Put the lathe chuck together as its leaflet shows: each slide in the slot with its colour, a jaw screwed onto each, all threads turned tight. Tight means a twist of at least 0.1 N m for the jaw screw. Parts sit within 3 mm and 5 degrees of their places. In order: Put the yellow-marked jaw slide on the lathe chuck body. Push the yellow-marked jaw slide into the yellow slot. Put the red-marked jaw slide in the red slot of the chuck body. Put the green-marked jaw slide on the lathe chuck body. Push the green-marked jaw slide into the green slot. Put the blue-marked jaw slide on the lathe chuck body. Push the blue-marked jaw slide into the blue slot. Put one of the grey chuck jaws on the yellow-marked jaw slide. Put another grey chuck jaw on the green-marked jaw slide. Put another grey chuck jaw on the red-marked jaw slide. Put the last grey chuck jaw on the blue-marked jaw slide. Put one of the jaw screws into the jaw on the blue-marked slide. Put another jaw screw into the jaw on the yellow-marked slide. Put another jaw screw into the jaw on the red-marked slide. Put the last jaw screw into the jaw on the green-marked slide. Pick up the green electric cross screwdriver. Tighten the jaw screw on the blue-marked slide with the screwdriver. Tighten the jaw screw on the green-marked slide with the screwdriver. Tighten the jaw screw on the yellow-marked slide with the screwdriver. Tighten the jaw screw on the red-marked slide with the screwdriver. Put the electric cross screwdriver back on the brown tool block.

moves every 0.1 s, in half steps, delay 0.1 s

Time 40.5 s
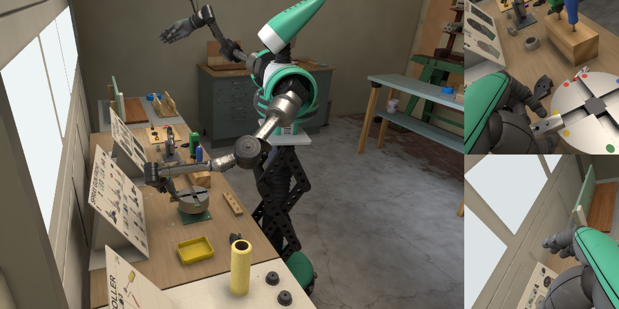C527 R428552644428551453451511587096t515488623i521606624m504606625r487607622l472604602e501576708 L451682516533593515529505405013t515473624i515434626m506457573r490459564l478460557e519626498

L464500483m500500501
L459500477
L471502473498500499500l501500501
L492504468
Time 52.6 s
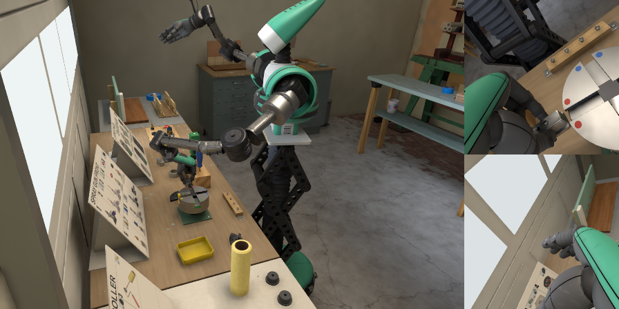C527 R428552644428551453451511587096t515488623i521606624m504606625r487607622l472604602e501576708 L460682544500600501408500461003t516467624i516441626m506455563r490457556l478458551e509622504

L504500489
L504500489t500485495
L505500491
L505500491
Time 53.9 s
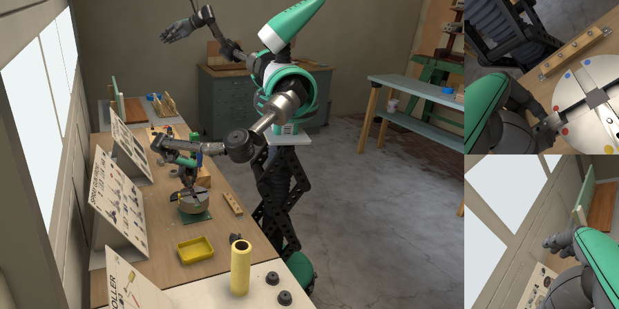C527 R428552644428551453451511587096t515488623i521606624m504606625r487607622l472604602e501576708 L462683540500600501408500461003t515467624i516441626m506455563r490457556l478458551e512622501

L500500500
hold
hold
Lt501492498i501510497
Lt500499500i500501500
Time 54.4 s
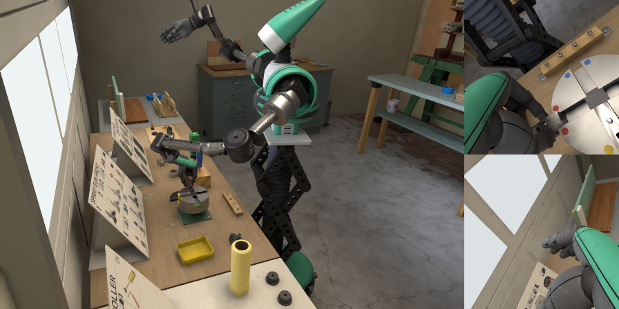C527 R428552644428551453451511587096t515488623i521606624m504606625r487607622l472604602e501576708 L462683540500600501408500461003t515467624i516441626m506455563r490457556l478458551e512622501

Lt500501500i500499500
Lt500501500i500499500
Lt500502500i500498500
Lt500502500i500498500
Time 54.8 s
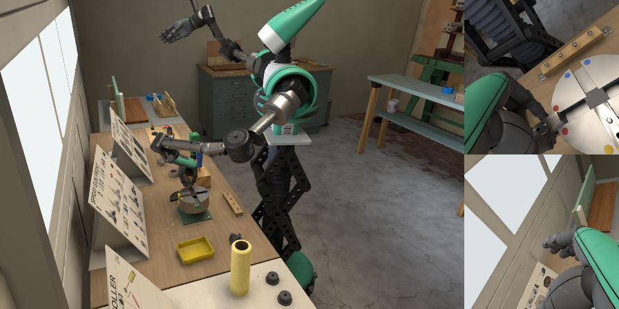C527 R428552644428551453451511587096t515488623i521606624m504606625r487607622l472604602e501576708 L462683540500600501408500461007t515469624i516439626m506455563r490457556l478458551e512622501

L500500500t500506500i499493499m500500502r500501502l500501501
Lt500504500i499494499m500501507r500500504l500500503
L500500500t501501500i500496499m500500505r500501504l500501503
Lm500500503r501503504l501502506
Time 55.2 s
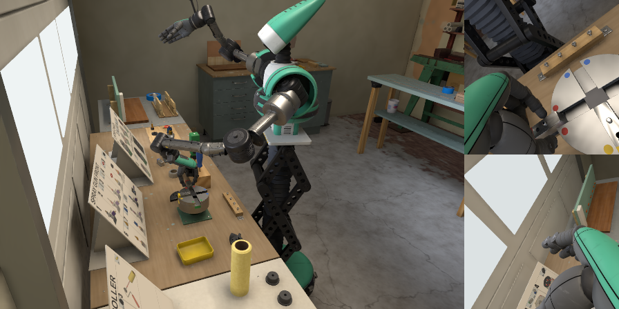C527 R428552644428551453451511587096t515488623i521606624m504606625r487607622l472604602e501576708 L462683540500600501408500461014t514474624i515433626m506456567r490457559l478459553e512622501

Li500501500m500502504r500503504
Lm500502504r500502503l500500503
L498500506r500500502l500500502
L493500521m500499502r500500502
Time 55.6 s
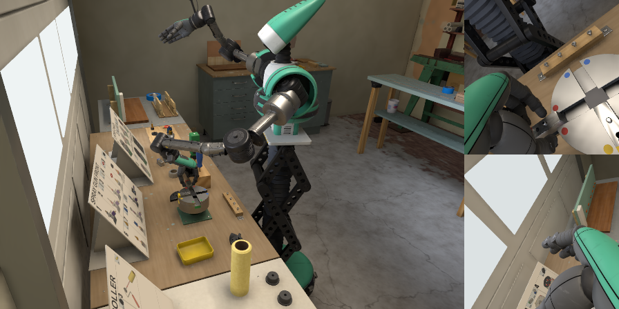C527 R428552644428551453451511587096t515488623i521606624m504606625r487607622l472604602e501576708 L462683540500600501408500461012t515473624i515433625m506458572r490461564l478461558e512622501

L487500531
L479500535r500499501
L474500525m500499501r500499501
L470502508500500500500m500499501
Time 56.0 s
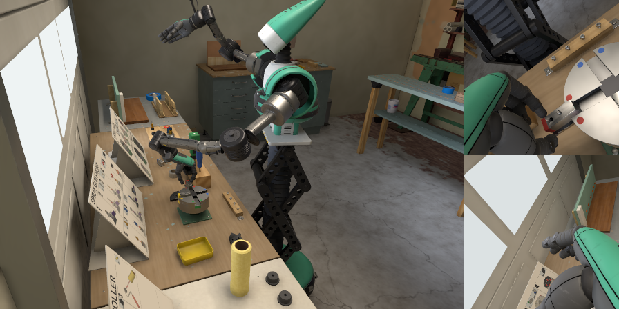C527 R428552644428551453451511587096t515488623i521606624m504606625r487607622l472604602e501576708 L458683546500600502408501461012t515473624i515433625m506457573r490460565l478461560e508622506

L477504492
L491502482
L503500478
L508500477
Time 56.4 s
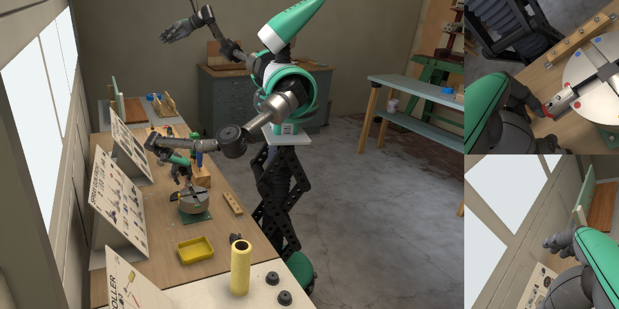C527 R428552644428551453451511587096t515488623i521606624m504606625r487607622l472604602e501576708 L455684544500600502408501461013t515473624i515433625m507456574r490460566l478461560e505622509

L510500476
L510500476
L508500477
L507500479
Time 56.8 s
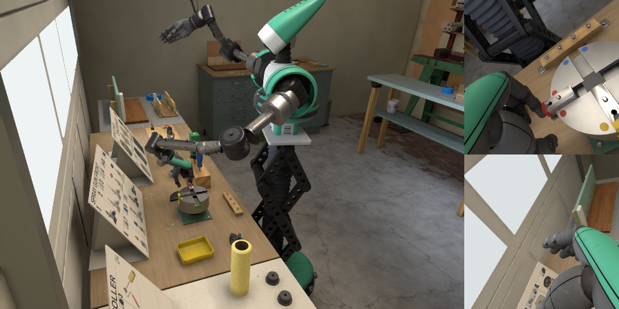C527 R428552644428551453451511587096t515488623i521606624m504606625r487607622l472604602e501576708 L457684539500600502408500461013t515473624i515433625m507456574r490460566l478461560e508622506

L507500481
hold
Li500501500
hold
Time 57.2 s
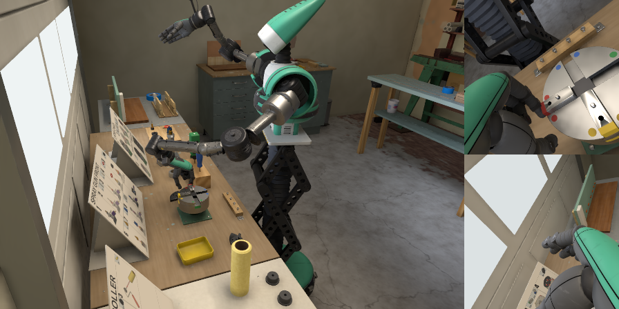C527 R428552644428551453451511587096t515488623i521606624m504606625r487607622l472604602e501576708 L458684537500600502408501461013t515473624i515433626m507456574r490460566l478461560e509622504

hold
Rm500499500
Ri498500500m500488501r500494501l500499500
Ri496500500m500457488r500467498l502482507
Ri495500500m502443464r502439474l505451500
Rm502459455r502447453l507439474
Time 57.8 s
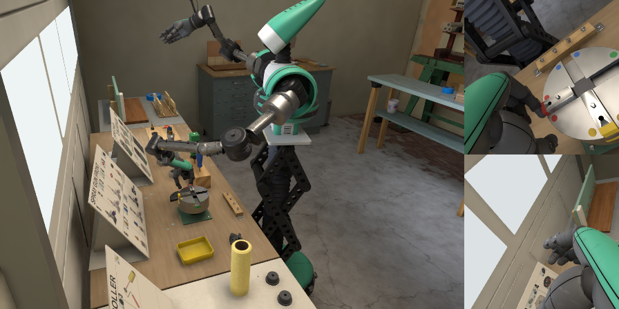C527 R428552644428551453451511587086t515488623i518605624m504573619r487582621l473592607e501576708 L458684537500600502408501461013t515473624i515433626m507456574r490460566l478461560e509622504

Ri498500500m502483467r504473453l505458452 Li501502499
Rl503486463
Rm500498493r500499492l500500482
Rr500500498l500501496 Li500501500
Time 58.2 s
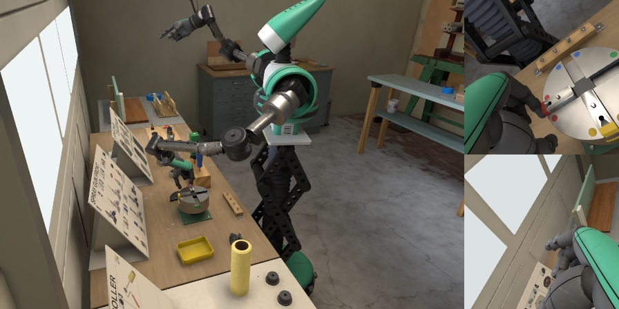C527 R428552644428551453451511587072t515488623i515605624m506544578r490540570l478538564e501576708 L458684537500600502408501461013t515473624i515434625m507456574r490460566l478461560e509622504

Rt500505501i500495501r500500496l501501497 L499490504
Rt500510502i500490502 L493472514498502499500e487478502
Rt500512501i500488501 L489452513493512502500e477458498
Rt500512500i500487500 L488440492485530505500i500499500e475440491
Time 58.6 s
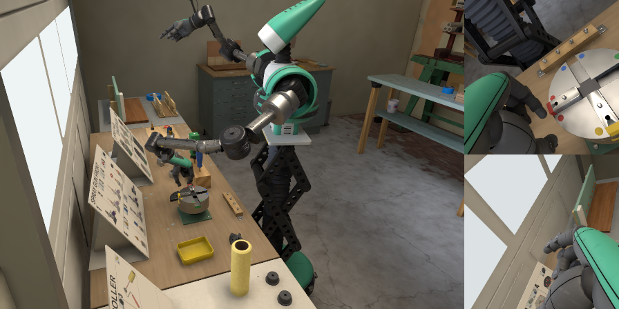C527 R428552644428551453451511587060t515495625i515597625m506543574r490540566l479539560e501575708 L457680538500600500407500463012t515473624i515435625m507456574r490460566l478461560e508620504

Rt500510500i500489500 L490436463478544509500e481430483
Rt500511500i500488500 L489432441472554514500e487422476
Rt500512500i500488500 L490430433471558515500e498412470
Rt500510500i500488500 L490432426474558519500e511408462
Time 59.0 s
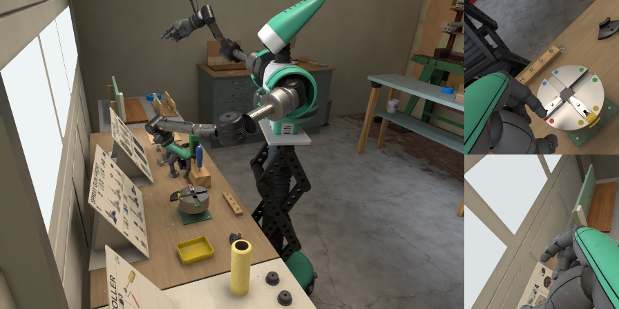C527 R428552644428551453451511587038t515510625i515581626m506543574r490540566l479539560e501576708 L454667530489598485401489495013t515473624i515434625m507456574r490460566l478461560e504606501

Rt500509500i500493500 L491436427476556521500e523412459
Rt500509500i500495500 L492442432480552521500e533432459
Rt500501499i500496499 L494450443485546518500
Rt501512497i502483496m500500498r500501498l500500498 L496460452488536517500
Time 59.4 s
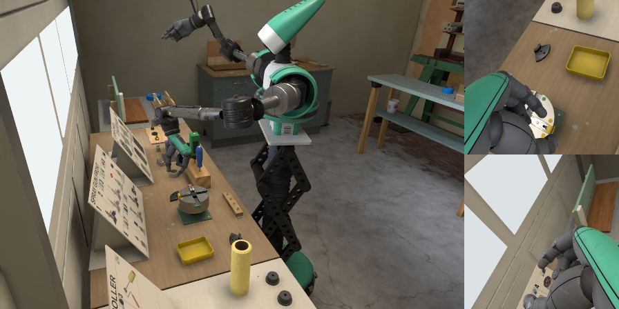C527 R428552644428551453451511587021t515521625i516572626m506543574r490540566l479539560e501576708 L452654515467592479410476536013t515473624i515434625m507456574r490460566l478461560e509589492

Rt500503500i500498500m500501500r500501500l499500500 L497474467492526512500
Rt500509499i500494499m500500499r500500499l500500499 L497488484
Rt499496501i498507502m500500501r500500501l500500501
Rt500497501
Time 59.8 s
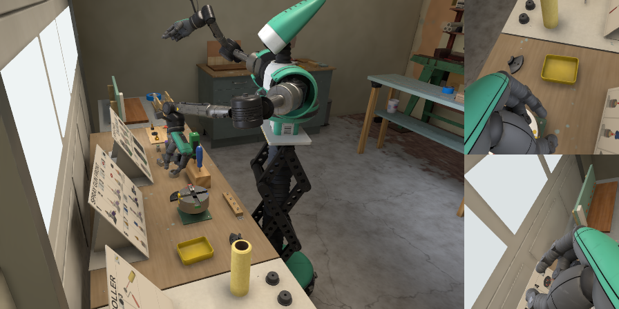C527 R428552644428551453451511587010t515528623i516564624m506543573r490540565l478539559e501576708 L451649509458589480418472550013t515473624i515434625m507456574r490460566l478461560e516586486

Ri499505501
Rt500499500 L502498501499500502500 B500497503
B500489513
B500477528
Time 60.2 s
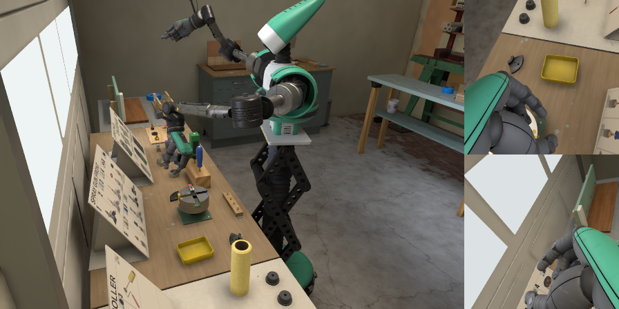C527 R428552643428551453451511586017t515524624i515569625m506543574r490541566l478539559e501576708 L451649509458588480418472550013t515473624i515434625m507456574r490460566l478461560e516586487

L500498506 B501466542
B502458552
B502454557
B501454557
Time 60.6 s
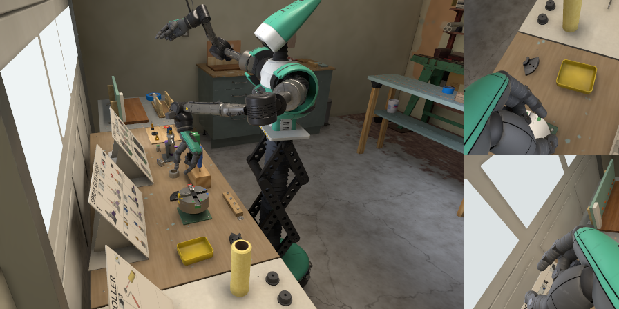C527 R421552641435551444440511579017t515524624i515569625m506543574r490541566l478539559e488576713 L462649511460588475412472539013t515473624i515434625m507456574r490460566l478461560e527586495

B501458551
B501467541
B501479526
B500492511
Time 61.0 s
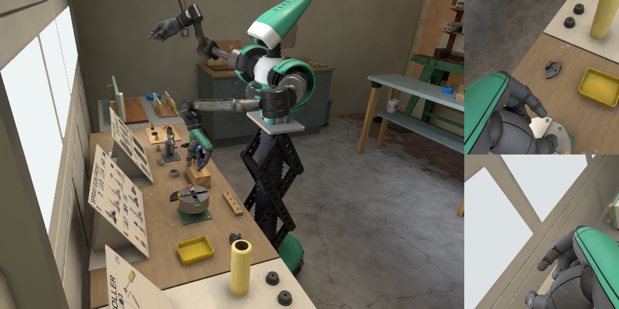C527 R414552640443551435430511571017t515524624i515569625m506543574r490541566l478539559e470576719 L472649515464588469408472527013t515473624i515434625m507456574r490460566l478461560e540586509

hold
hold
hold
hold
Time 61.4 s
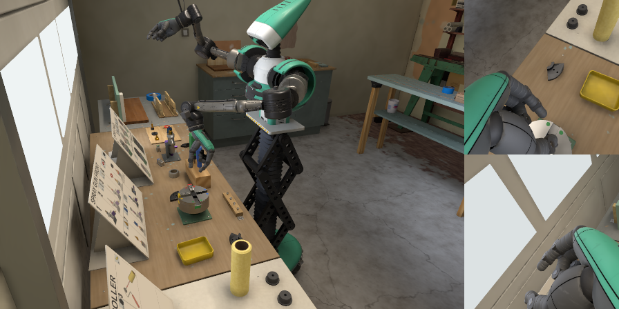C527 R415552637443551435429511570017t515524624i515569625m506543574r490541566l478539559e467576719 L473650514464588469408472526013t515473624i515434625m507456574r490460566l478461560e542586510

hold
hold
hold
hold
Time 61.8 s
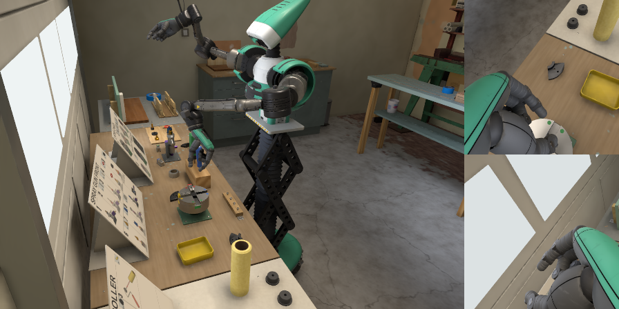C527 R414552639443551435429511570017t515524624i515569625m506543574r490541566l478539559e467576719 L473649515464588469408472526013t515473624i515434625m507456574r490460566l478461560e542586510

hold
R498524506503494497500
R494550517506488494500
R491576526508482490500
